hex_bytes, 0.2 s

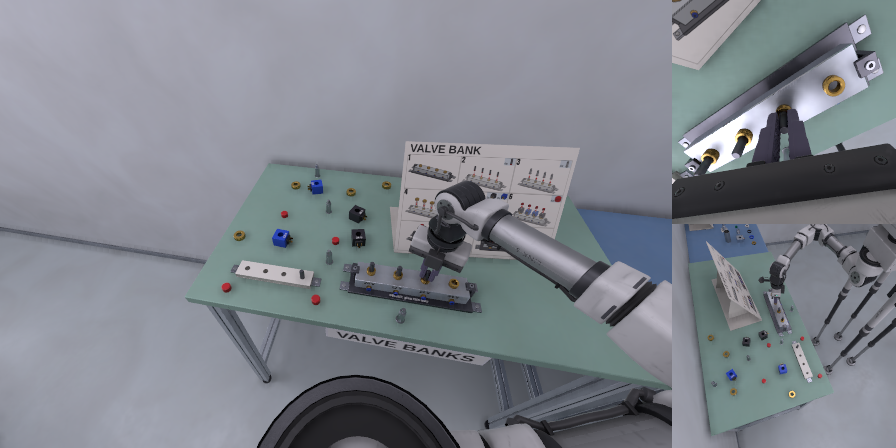R 218 545 360, 0 100 0, 86 0 -51, 11. Base. Camera 614, 0 72 69, 100 0 0

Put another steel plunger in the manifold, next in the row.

800800800800800800C43800800800
